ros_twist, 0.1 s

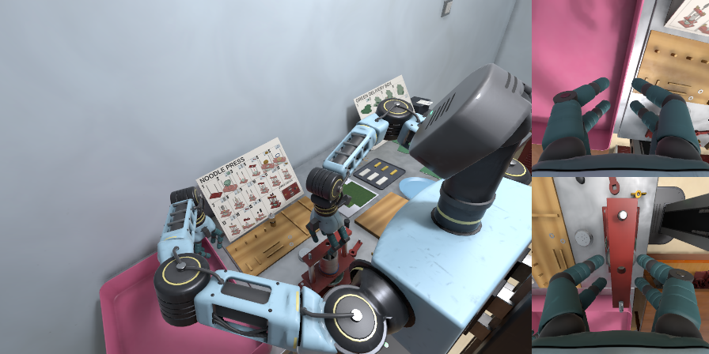R 302 52 216, -1 0 -100, -100 -1 1, 42, tips 18 -29 131, 19 29 131, -19 29 131, -19 -28 131. L 565 330 175, 0 0 -100, 18 -98 0, 28, tips 18 22 131, 19 -22 131, -19 -23 131, -19 23 131. Base. Camera -33 374 832, 71 -36 -61, -56 -81 -17

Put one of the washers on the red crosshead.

right_twist: {linear: {x: 0.000, y: 0.002, z: 0.038}, angular: {x: 0.00, y: 0.00, z: 0.00}}
right_gripper: {position: 0.044}
right_thumb: {thumb_x: 0.000, thumb_y: 0.000, thumb_z: 0.000}
right_index: {index_x: 0.000, index_y: 0.000, index_z: 0.000}
right_middle: {middle_x: 0.000, middle_y: 0.000, middle_z: 0.000}
right_ring: {ring_x: 0.000, ring_y: 0.000, ring_z: 0.000}
left_twist: {linear: {x: 0.000, y: 0.000, z: 0.000}, angular: {x: 0.00, y: 0.00, z: 0.00}}
left_gripper: {position: 0.029}
left_thumb: {thumb_x: 0.000, thumb_y: 0.000, thumb_z: 0.000}
left_index: {index_x: 0.000, index_y: 0.000, index_z: 0.000}
left_middle: {middle_x: 0.000, middle_y: 0.000, middle_z: 0.000}
left_ring: {ring_x: 0.000, ring_y: 0.000, ring_z: 0.000}
cmd_vel: {linear: {x: 0.000, y: 0.000}, angular: {z: 0.00}}
